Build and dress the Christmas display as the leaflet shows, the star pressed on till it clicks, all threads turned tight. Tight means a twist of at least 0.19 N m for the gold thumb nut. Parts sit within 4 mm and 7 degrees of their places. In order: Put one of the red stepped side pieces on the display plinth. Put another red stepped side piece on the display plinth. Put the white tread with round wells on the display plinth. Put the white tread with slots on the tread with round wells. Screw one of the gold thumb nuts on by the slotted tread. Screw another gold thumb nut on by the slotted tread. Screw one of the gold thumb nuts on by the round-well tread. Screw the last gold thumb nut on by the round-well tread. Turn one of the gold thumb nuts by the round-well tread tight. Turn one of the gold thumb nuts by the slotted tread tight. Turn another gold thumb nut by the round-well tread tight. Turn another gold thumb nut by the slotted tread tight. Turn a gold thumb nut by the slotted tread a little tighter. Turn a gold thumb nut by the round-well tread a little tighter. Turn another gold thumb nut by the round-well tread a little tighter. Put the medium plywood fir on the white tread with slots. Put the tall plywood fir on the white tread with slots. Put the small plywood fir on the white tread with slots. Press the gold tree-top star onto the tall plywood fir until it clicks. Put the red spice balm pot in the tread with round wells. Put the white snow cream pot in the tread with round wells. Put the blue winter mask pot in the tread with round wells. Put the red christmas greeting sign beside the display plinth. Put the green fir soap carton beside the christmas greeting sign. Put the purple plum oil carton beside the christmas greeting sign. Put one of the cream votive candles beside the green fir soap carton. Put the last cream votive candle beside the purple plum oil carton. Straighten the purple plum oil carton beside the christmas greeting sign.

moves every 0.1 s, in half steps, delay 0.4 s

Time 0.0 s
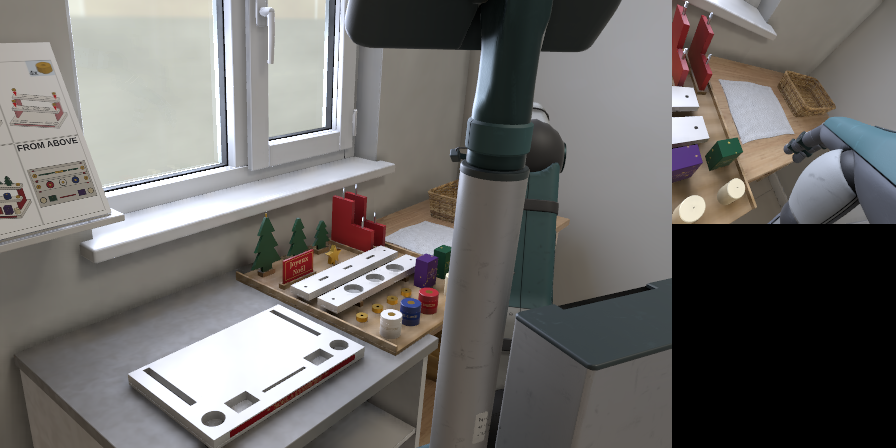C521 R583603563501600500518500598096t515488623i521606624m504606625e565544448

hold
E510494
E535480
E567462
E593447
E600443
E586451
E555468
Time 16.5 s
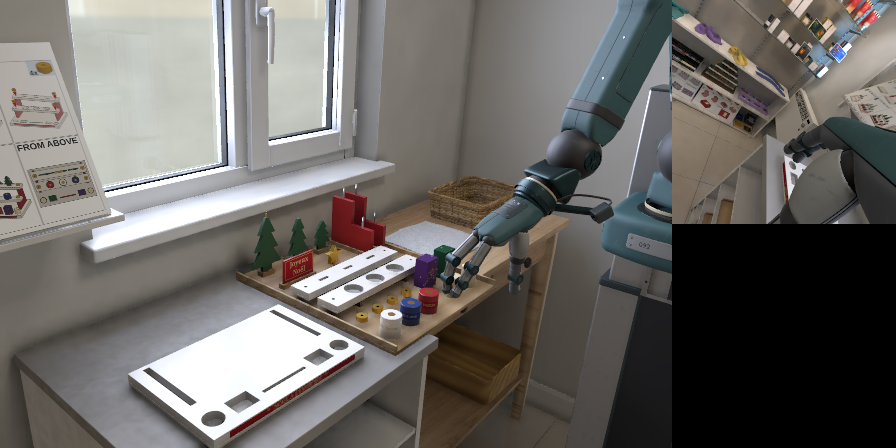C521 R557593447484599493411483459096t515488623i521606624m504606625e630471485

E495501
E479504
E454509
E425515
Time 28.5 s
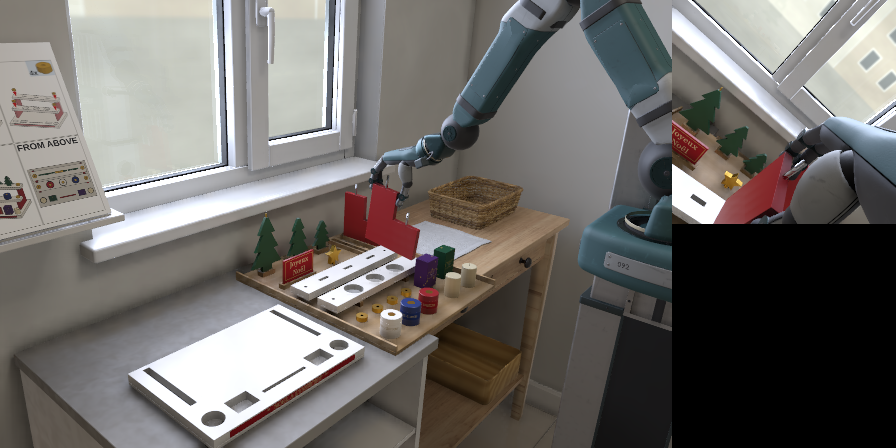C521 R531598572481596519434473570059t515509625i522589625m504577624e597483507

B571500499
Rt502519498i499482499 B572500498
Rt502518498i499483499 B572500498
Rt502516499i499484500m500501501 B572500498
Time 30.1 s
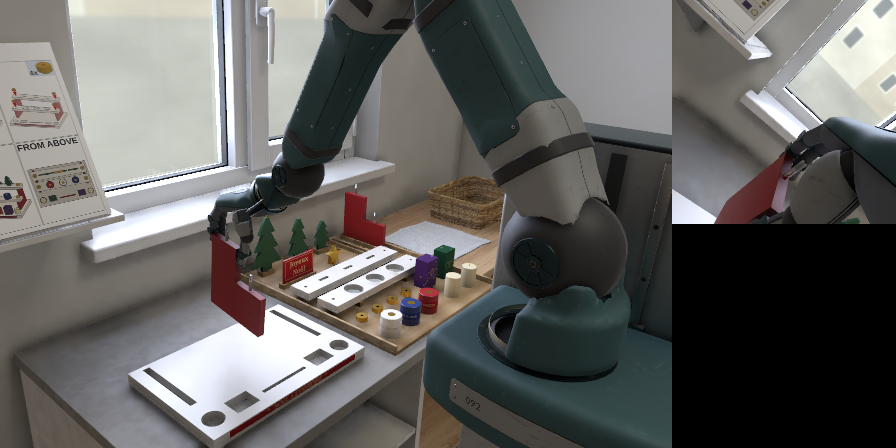C521 R454598486482596520435473571059t516509625i521589625m504576624e520483421

B522500499
B515500500
Rt502518498i499484499 B509500501
hold
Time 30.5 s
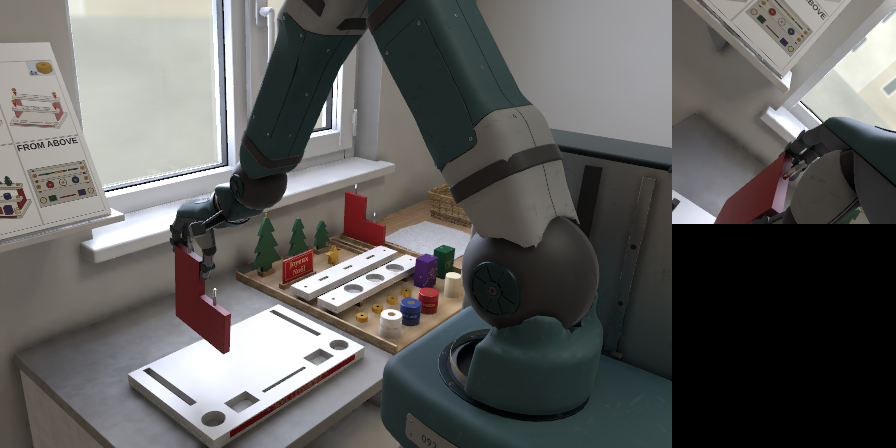C521 R442598473482596520435473571059t515509625i522589625m504576624e508483407

Rm500501500
Rt502517498
hold
hold
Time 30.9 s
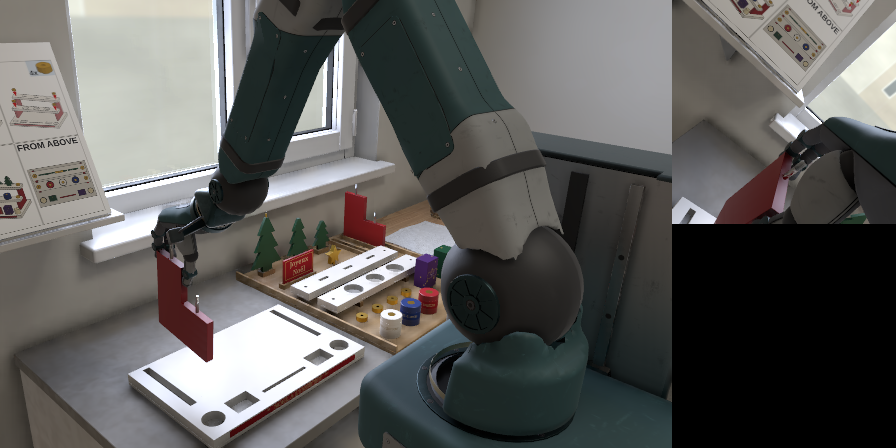C521 R438598468482596520435473572059t515509625i522589625m504577624e503483402

R461530517497498500500
R426560535496496498500
R425574536496496498500
R444570524496498498500
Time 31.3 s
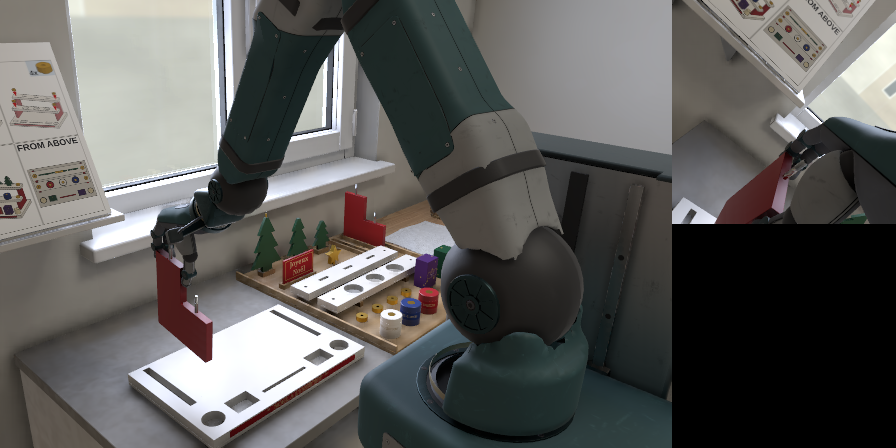C521 R438598468482596520435473571060t515509624i522589625m504578624e503483402

R471548510
R491530502
R497514500501500501500
hold
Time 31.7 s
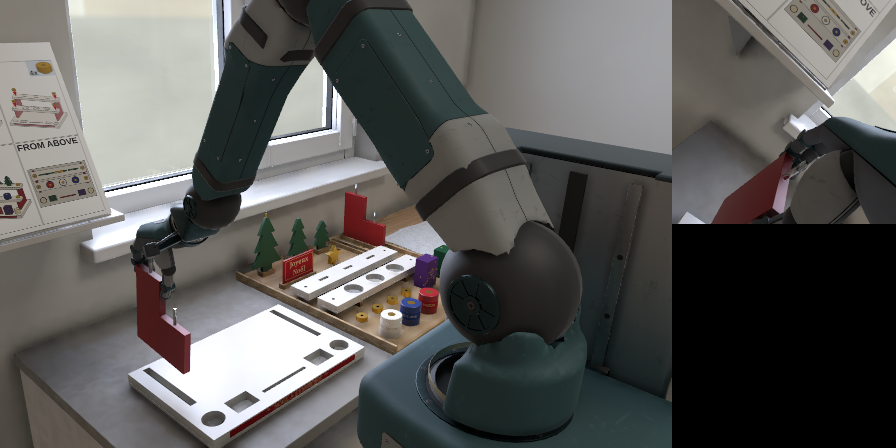C521 R424611474483597516433476571060t515509624i522589625m504578624e491497411

R501500499
hold
hold
hold
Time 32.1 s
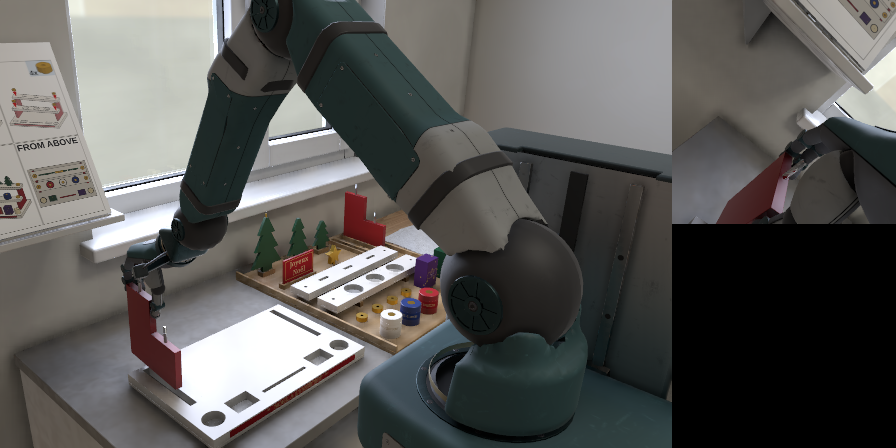C521 R422617475482597516433476570060t515509624i522589625m504578624e489500413

R500502500
R503508500
R504508499
R506504495
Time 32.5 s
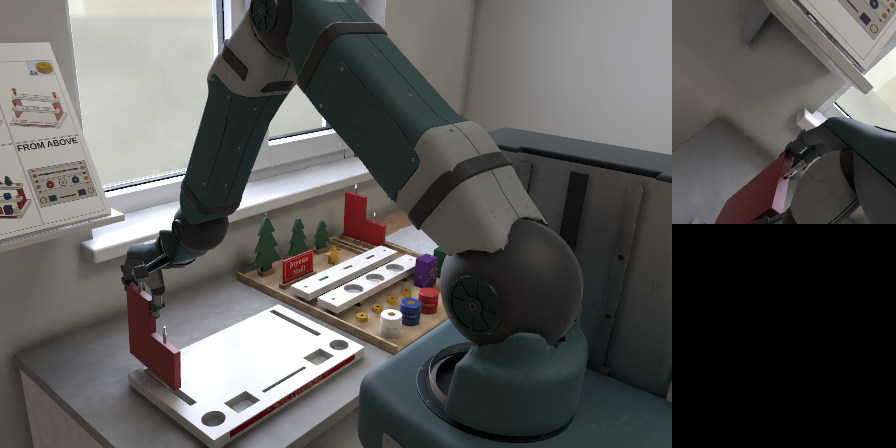C521 R422617475482597516433476570060t515509624i522589625m504578624e489500413

R508500490
R506500486
R506500486497500500500
R508500485t503518498
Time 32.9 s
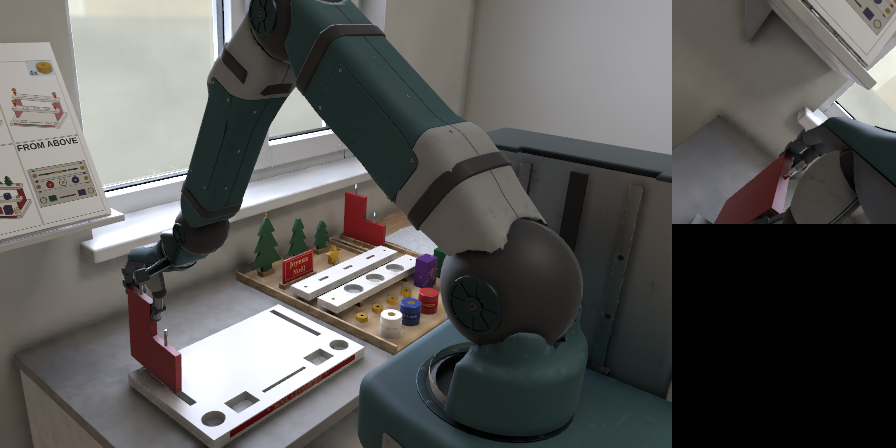C521 R422618475482597516433476570060t515509624i522589625m504578624e489501413

R509498486
R511498485
R512498486
R512500486
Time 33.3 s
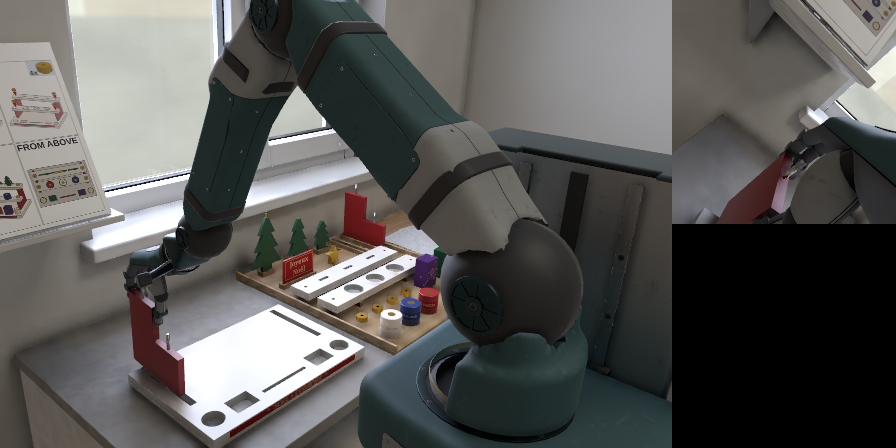C521 R424618472482597515433477571060t515509624i522589625m504578624e489500413

R512502489t502517499
R513502494
R513502496
R511502498
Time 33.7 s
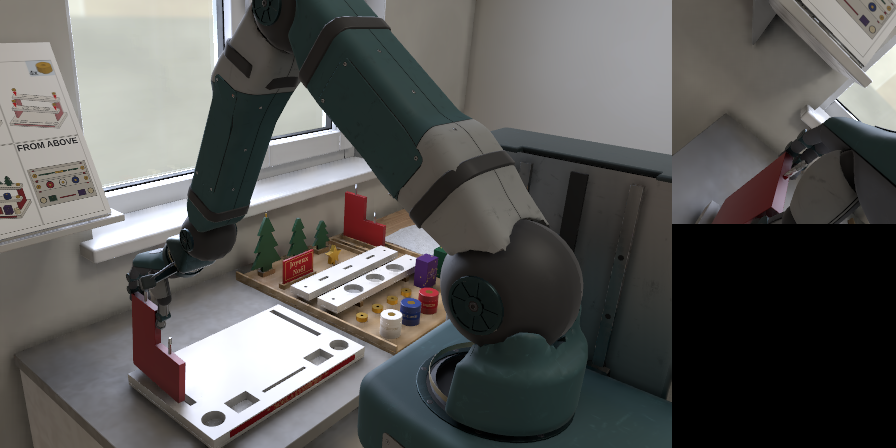C521 R426618469482597515433477571060t516509624i521589625m504578624e490498412

R510502499500500500500t501518498i499482499m500499500
hold
R501502499
Ri499483499
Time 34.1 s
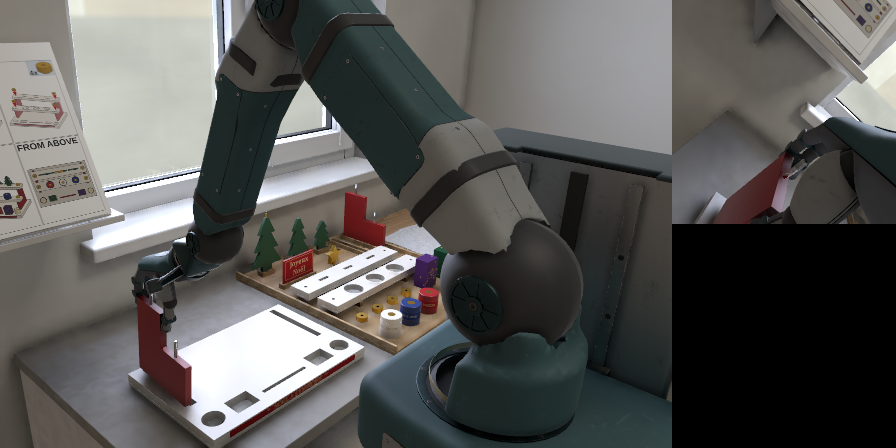C521 R429619468482597515433477571060t516509624i521589625m504578624e491497411

Rt501515499i499484500m500501500
R500494500t501514499
R500488500t501513499i499484500
R500490500
Rt501517498i500483499
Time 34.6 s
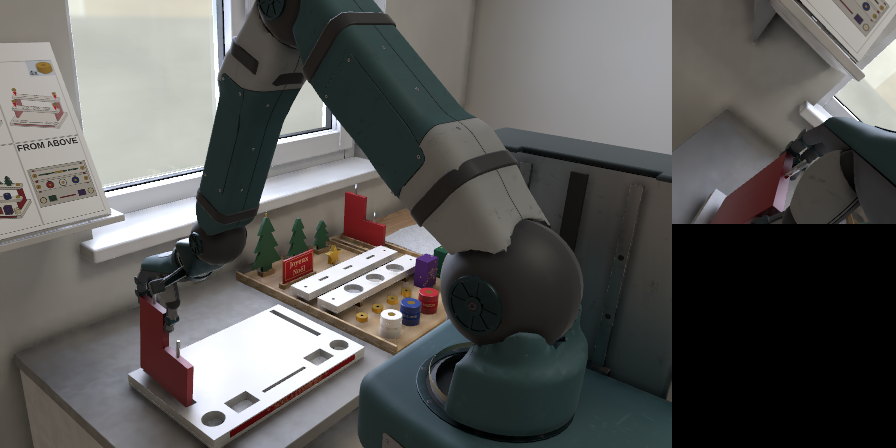C521 R430619468483597515433477571059t516510624i521590625m504577624e491497411

Rt501518498i500482499m500499500
R500498500t501519498
R499498501t502518498
R493498507i499484499
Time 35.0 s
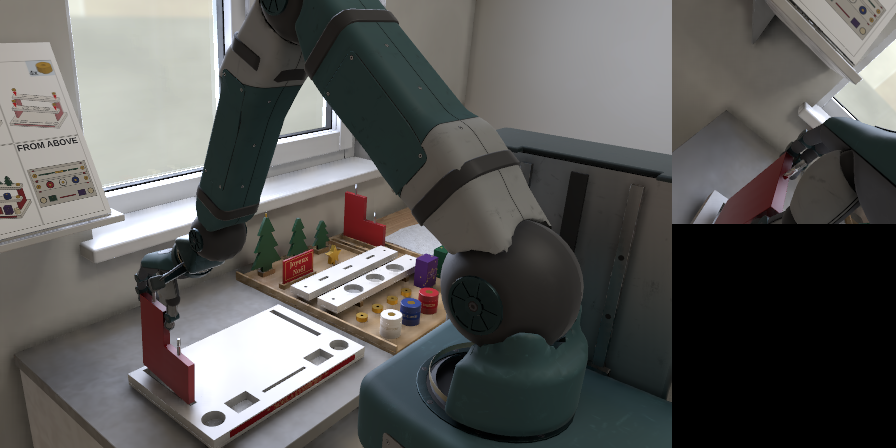C521 R430617467483597515433477571060t516509624i521590625m504578624e491496411

R487500515501498499500t502517499i499484500m500501501
R482500519t502516499i499485500m500501500
R482498519501498499500
R482498519i499484500
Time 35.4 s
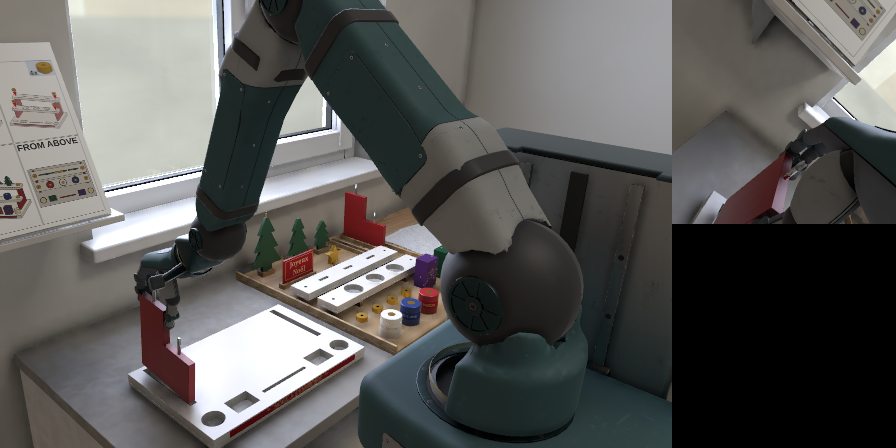C521 R430617468483597515433477571059t515509624i521589625m504577624e491496411

R481500517t501517498i499483499
R481500517503498500500t501519498i499482499m500499500
R484498518t501520498
R491498511
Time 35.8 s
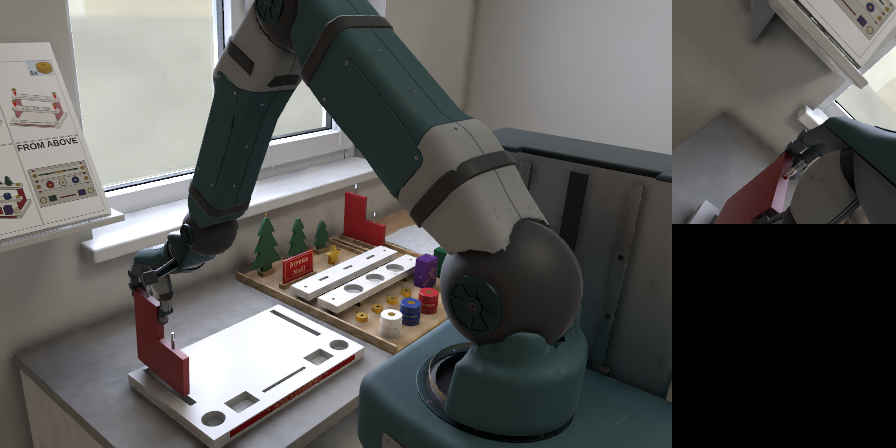C521 R426617472484597516432477570060t516509624i521589625m504578624e490498412

Rt502519498
hold
Rt502518498i500484499
hold
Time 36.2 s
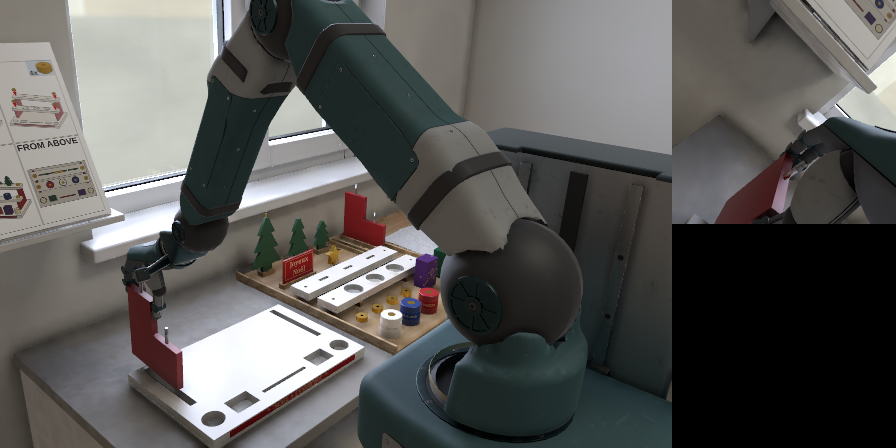C521 R422617476484597517432476569059t515509624i521589625m504577624e489501413

R499502496
R497504494497500500500t502516499i499485500m500501501
R497506494m500501500
R499506496t502515499
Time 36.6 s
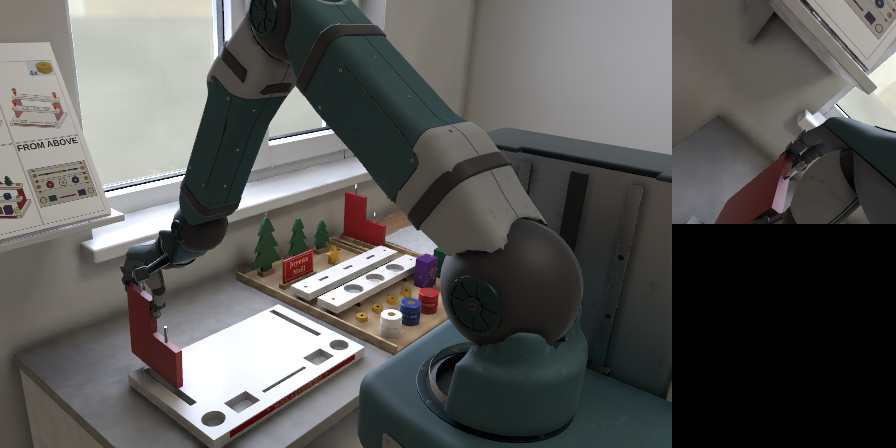C521 R422617476483597517432476569059t515509624i521589625m504577624e489501413

R502504496
R506502495t501517498i500483499
R509500495t501518498i500482499m500499500
R514500495t502519498
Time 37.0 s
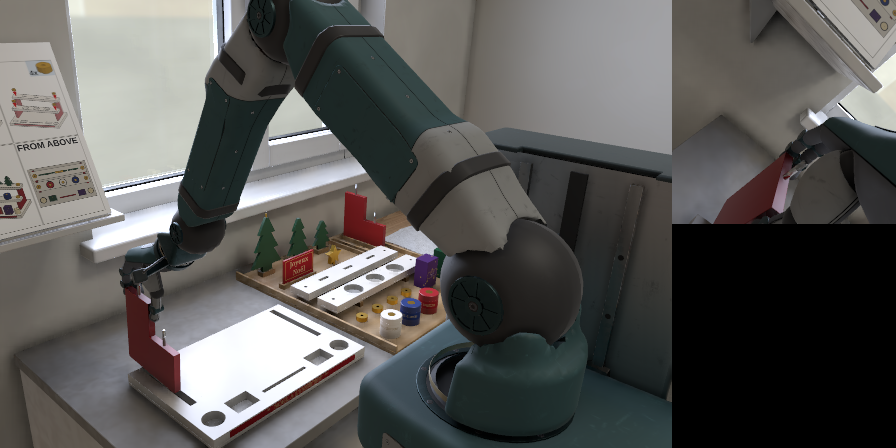C521 R421619475484597516432477569060t515509624i521589625m504578624e488501413

R514500495
R516500494500500500500t502518498i499484499
R516500491m500501500
R516498491t502517499i499485500
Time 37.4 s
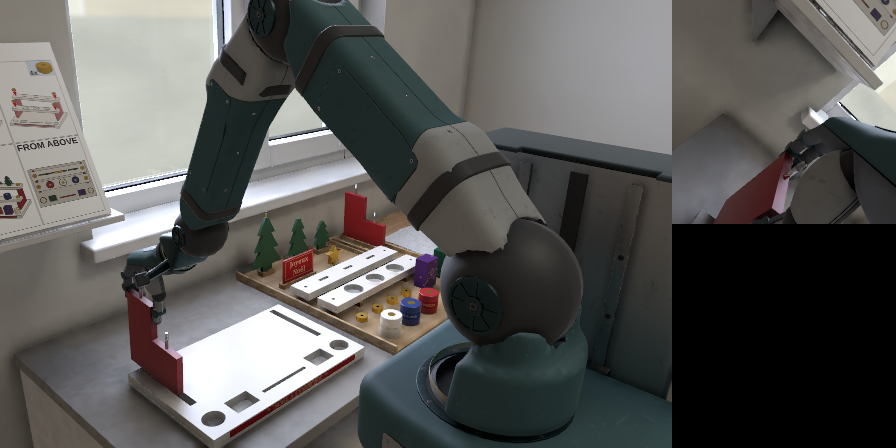C521 R423619474484597516432477569060t515509624i522589625m504578624e488501413

R516498491500500500500t502516499
R513498491
R512500489t501517498i499483499
R509502489t501518498i499482499m500499500
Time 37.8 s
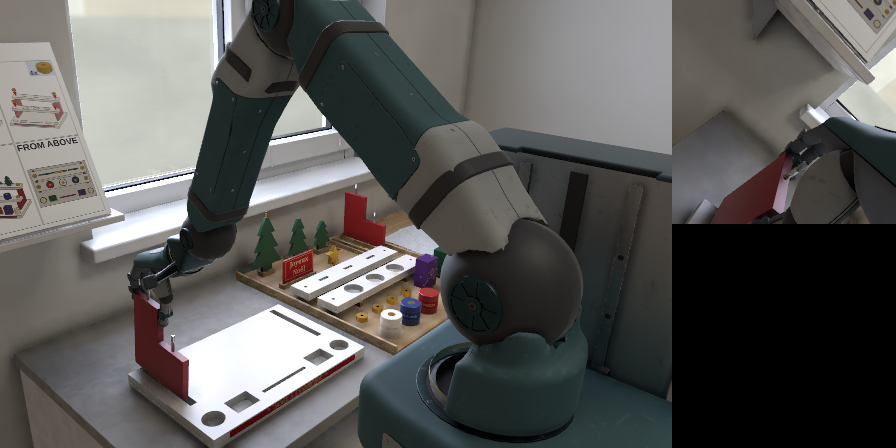C521 R427619472484597517432477570060t515509624i521589625m504578624e490499413

R505504487t501519498
R504504486
Ri499483499
hold
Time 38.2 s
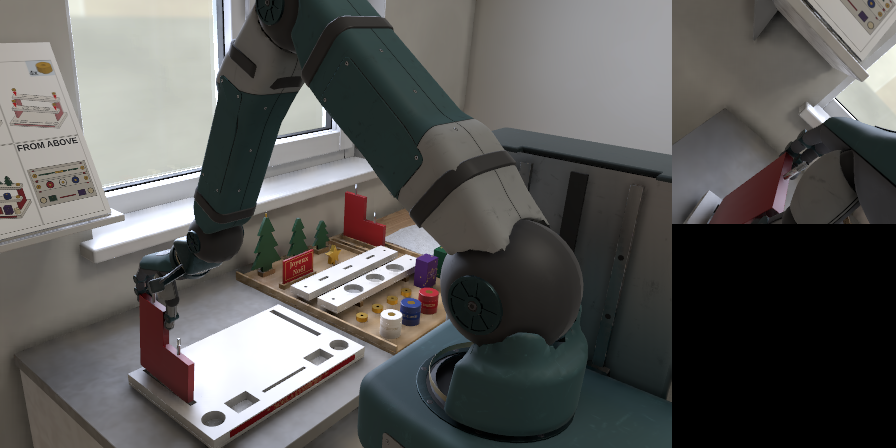C521 R429619470484597517432477570060t516509624i521589625m504578624e491498412

Rt502517498i499484499m500501500
Rt502517499i500484500
R500498500499500499500t502516499i500485500
R499500501497500497500
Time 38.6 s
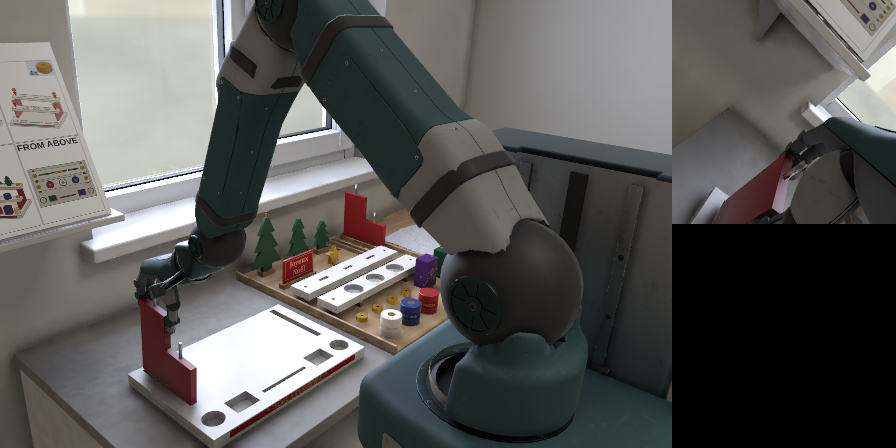C521 R430620468484597516432477569059t515509624i521589625m504577624e490498412

R496504504497500497500t502518498i499483499
R494506505496500496500i499482499m500499500
R494506505495500494500t501519498
R494504505496500496500
R496504504497500497500t502518498i499483499
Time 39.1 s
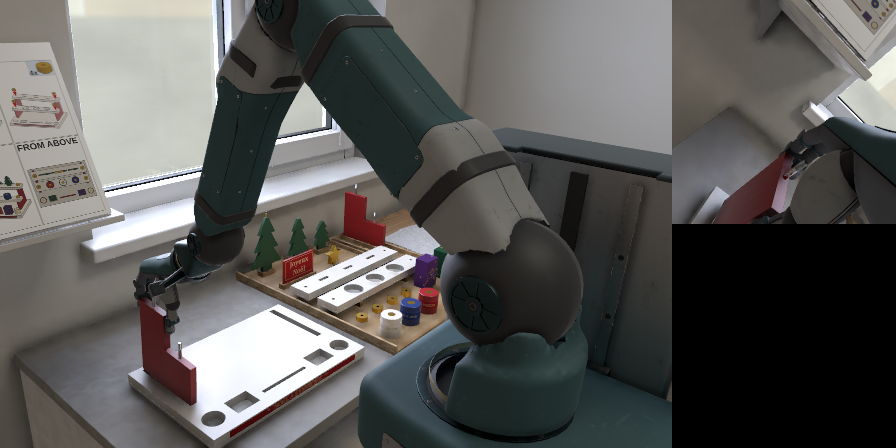C521 R429620469485598515432479570060t515509624i522589625m504578624e490498412

R497506503497500497500
R499510501
R499512501t502517499i499484500m500501501
R500512500t501516499i499485500
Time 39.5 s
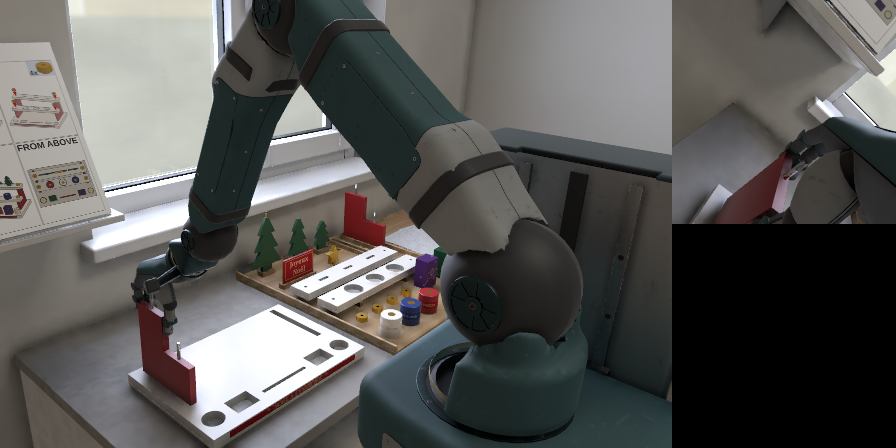C521 R428621469488599512431483570059t515509624i521589625m504577624e490499413

R500506500m500501500
Ri499483499
Rt502517498
hold
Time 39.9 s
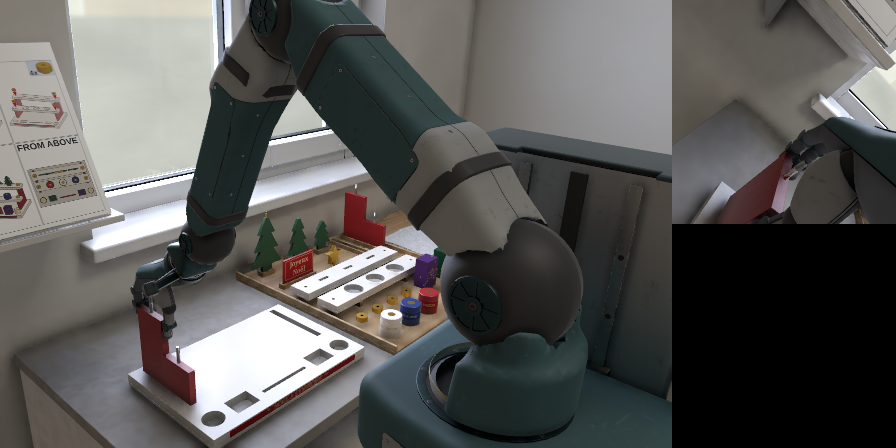C521 R428624470489599511431484570060t515509624i521589625m504578625e489501413

Rt501514499i500487500m500499500
Rt500505500i500496500m500499500
Rt500499500i500501500m500501500
Rt500497500i500503500m500504500
Rt500495500i500504500m500506500
Rt500486500i500512500m500518501
Rt500489500i500508501
Rt500494500i500501500
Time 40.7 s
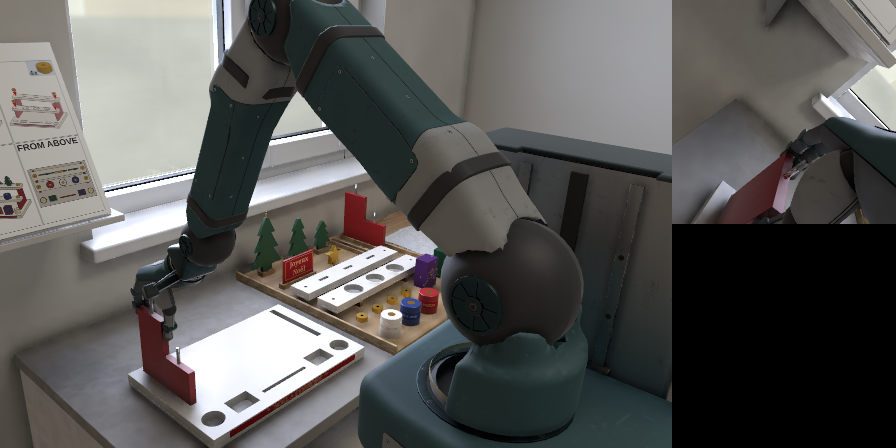C521 R428624470489599511431484570063t515507624i521592625m504579625e488501414

R500496500i500495500
R500480500
R500462500
R501452499
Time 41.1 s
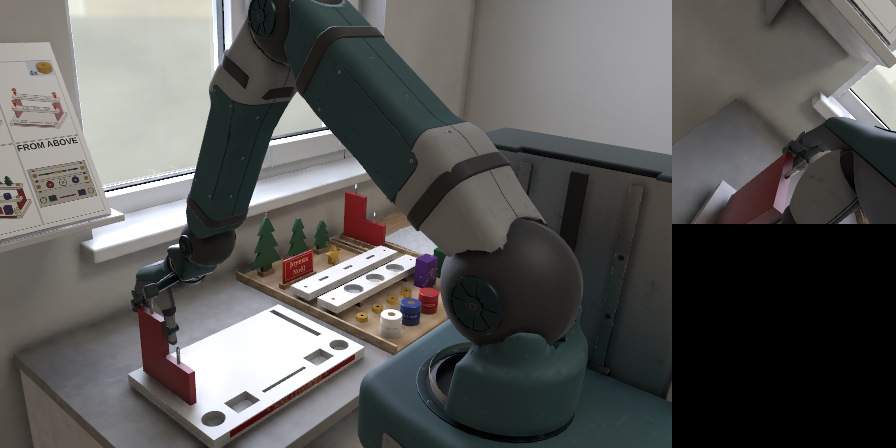C521 R428624470489599511431484570088t515496624i521601626m504596626e488501414

R501450499i500499500
R509444495t500505501i500496501m500498500
R520436490501502501500t500501500i500499500m500501500
R536428483t500506501i500496501m500498500
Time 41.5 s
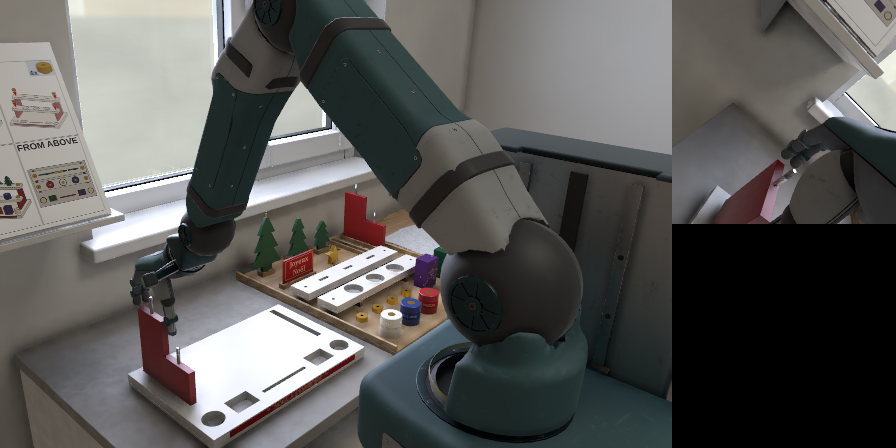C521 R428617470489599511431484570086t515496625i521597625m504597626e491497411

R545430481501502501500t500512501i500493501m500496500
R529456487t501515501i500490501m500494500
R510486496500500500500t500495499i500504499m500501500
hold
